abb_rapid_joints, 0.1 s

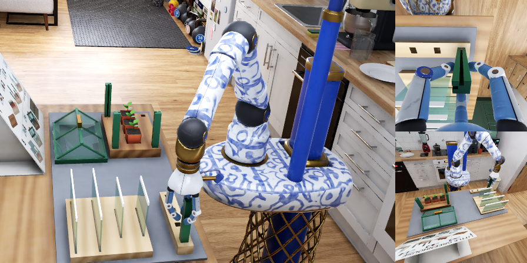R joints -43 27 9 102 -5 52 -8, 360 349 995, 0 0 -100, 48 88 0, 18, tips 0 -21 146, 18 11 147, -8 4 147. Torso joints 576. Base. Camera 709 1489 1873, -27 -85 -46, -96 24 12
MoveAbsJ [-42.6,27.3,8.7,101.7,-5.2,51.5,-7.5], vmax, fine, tool0;
g_MoveTo 18.2;
Set_thumb [0.0,-21.0,146.4];
Set_index [18.4,11.0,146.8];
Set_middle [-7.7,4.4,147.0];
Set_torso [576.4];
Set_base [0.0,0.0,0.0];

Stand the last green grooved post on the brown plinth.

g_MoveTo 14.5;
Set_thumb [0.0,-20.5,145.9];
Set_index [16.4,9.0,145.8];
Set_middle [-5.7,3.4,146.0];
Set_base [0.0,0.1,0.0];
